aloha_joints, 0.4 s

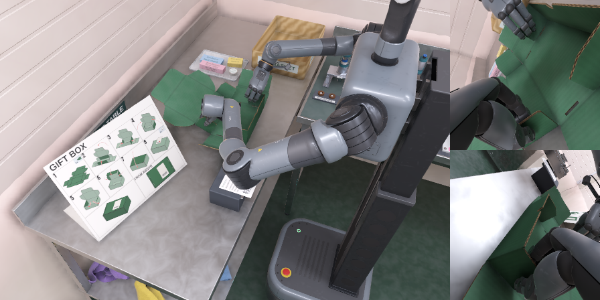R joints 0 58 -15 107 88 -61 -84, 481 -300 42, 30 0 -95, -3 100 -1, 0, tips 17 38 123, 24 53 124, 6 53 124, -13 48 121. L joints 52 30 -72 88 51 -38 -24, 597 -69 66, 40 3 -92, -4 100 1, 0, tips 17 -38 123, 24 -53 123, 6 -54 125, -13 -54 121. Torso joints 739. Base. Camera 125 924 1099, 25 -63 -74, -93 -37 0
[0.912, 0.521, -1.251, 1.534, 0.888, -0.662, -0.417, 0.00, 0.017, -0.038, 0.123, 0.024, -0.053, 0.123, 0.006, -0.054, 0.125, -0.013, -0.054, 0.121, 0.006, 1.013, -0.267, 1.869, 1.529, -1.068, -1.471, 0.00, 0.017, 0.038, 0.123, 0.024, 0.053, 0.124, 0.006, 0.053, 0.124, -0.013, 0.048, 0.121, 0.739, 0.000, 0.000, 0.000]

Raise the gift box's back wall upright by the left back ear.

[0.696, 0.516, -1.223, 1.648, 0.283, -0.620, -0.231, 0.00, 0.019, -0.053, 0.118, 0.024, -0.047, 0.121, 0.006, -0.048, 0.123, -0.013, -0.050, 0.120, 0.006, 1.010, -0.269, 1.864, 1.530, -1.068, -1.475, 0.00, 0.017, 0.045, 0.121, 0.024, 0.047, 0.122, 0.006, 0.052, 0.124, -0.013, 0.047, 0.119, 0.738, 0.000, 0.000, 0.000]
